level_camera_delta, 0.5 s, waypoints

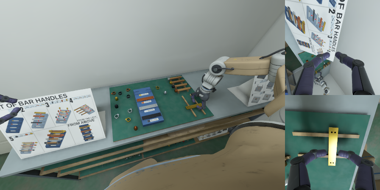R 362 579 417, 0 100 0, 25 0 -97, 27, tips 0 -22 130, 0 22 131. L -439 288 204, 22 67 71, -33 -64 70, 14, tips 0 16 146, 0 -15 147. Base. Head -26 49. Camera 1419, 0 75 66, 100 0 0

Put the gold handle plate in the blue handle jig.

R498517499501500500501t500500500i500500500 L500500500500500500499t500500500i500500500 B500500500
